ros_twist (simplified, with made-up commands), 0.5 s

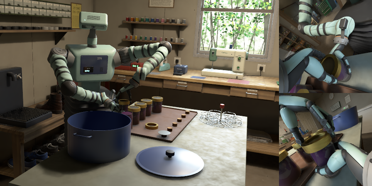R 387 118 38, 48 81 -34, 86 -51 -1, 55, tips 13 8 104, 20 77 105, 5 76 105. L 386 107 105, -1 0 -100, 15 99 -1, 66, tips 12 0 105, 20 -80 107, 5 -78 106. Base. Camera 2020 -573 571, -88 42 -23, 42 91 5

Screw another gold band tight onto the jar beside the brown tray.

right_twist: {linear: {x: 0.000, y: 0.000, z: 0.000}, angular: {x: 0.00, y: 0.00, z: 0.00}}
right_gripper: {position: 0.040}
right_thumb: {thumb_x: 0.000, thumb_y: 0.000, thumb_z: 0.000}
right_index: {index_x: 0.000, index_y: 0.000, index_z: 0.000}
right_middle: {middle_x: 0.000, middle_y: 0.000, middle_z: 0.000}
left_twist: {linear: {x: -0.001, y: -0.003, z: -0.007}, angular: {x: 0.00, y: -0.02, z: -1.30}}
left_gripper: {position: 0.052}
left_thumb: {thumb_x: 0.000, thumb_y: 0.000, thumb_z: 0.000}
left_index: {index_x: 0.000, index_y: 0.000, index_z: 0.000}
left_middle: {middle_x: 0.000, middle_y: 0.000, middle_z: 0.000}
cmd_vel: {linear: {x: 0.000, y: 0.000}, angular: {z: 0.000}}
